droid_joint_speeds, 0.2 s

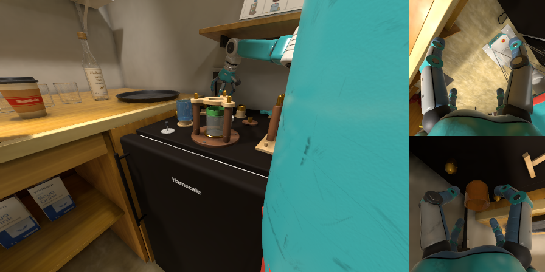R joints 25 79 -5 57 71 -72 -41, 456 -773 89, 40 -22 -89, 89 31 32, 80, tips 0 -47 123, 47 0 123, 0 47 124, -47 0 123. L joints 92 39 -64 89 -84 100 -21, 477 103 172, 0 0 -100, 0 -100 0, 126, tips 0 73 123, 73 0 123, 0 -73 123, -73 0 123. Torso joints 411. Base. Head -58 25. Camera 126 -78 186, 48 -77 -42, -85 -53 0

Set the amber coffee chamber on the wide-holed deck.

[0.31, -0.22, -0.17, -0.43, -0.13, 0.12, -0.28, 0.36, 0.000, 0.000, 0.000, 0.000, 0.000, 0.000, 0.000, 0.000, 0.000, 0.000, 0.000, 0.000, 0.00, 0.00, 0.00, 0.01, 0.00, 0.00, 0.00, 0.00, 0.000, 0.000, 0.000, 0.000, 0.000, 0.000, 0.000, 0.000, 0.000, 0.000, 0.000, 0.000, 0.000, 0.000, 0.000, 0.00, 0.00, 0.00]
